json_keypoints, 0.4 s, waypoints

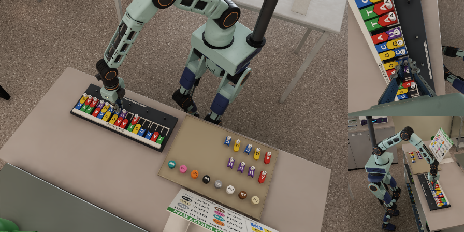R 552 -132 63, 0 0 -100, -94 -35 0, 13. Base. Camera 857 513 1188, -36 -33 -87, -71 71 2
{"arm": {"points": [552.2, -132.3, 182.8, 567.6, -126.5, 62.8, 536.3, -138.3, 62.8]}, "base": [0.0, 0.0, 0.000]}

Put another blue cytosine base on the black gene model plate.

{"arm": {"points": [552.0, -132.3, 177.7, 564.9, -127.5, 57.7, 539.0, -137.2, 57.8]}, "base": [-0.1, -0.1, 0.000]}
